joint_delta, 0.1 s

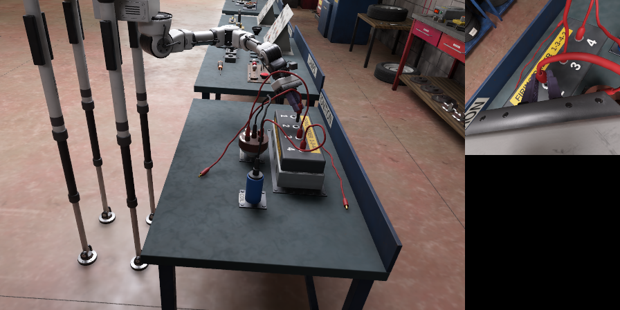R joints -43 89 87 111 -69 -52 -30, 807 -216 979, 50 -51 -70, -71 -70 -1, 18. Torso joints 643. Base. Camera 567 -1422 1502, 1 85 -53, 100 3 6

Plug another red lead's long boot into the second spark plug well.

R499490508500512504499482 B500500500
